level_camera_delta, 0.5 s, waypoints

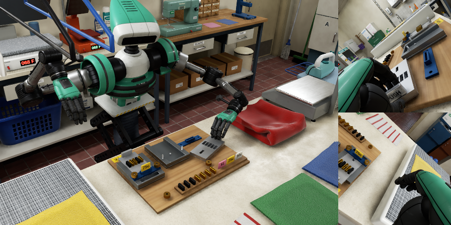R -333 608 1054, 0 100 0, 67 0 -74, 96, tips 15 -12 123, 21 106 124, 4 106 125, -13 107 122, -28 104 102. L 227 829 1254, -30 87 -40, 54 50 68, 24, tips 15 -28 124, 21 -66 125, 4 -67 125, -13 -68 122, -28 -69 109. Base. Camera 870, 1 49 87, 100 -2 0

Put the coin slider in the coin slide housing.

R500500500 L501502500500500500491t500495501i500506501m500504501r500506500l500505500 B500500500
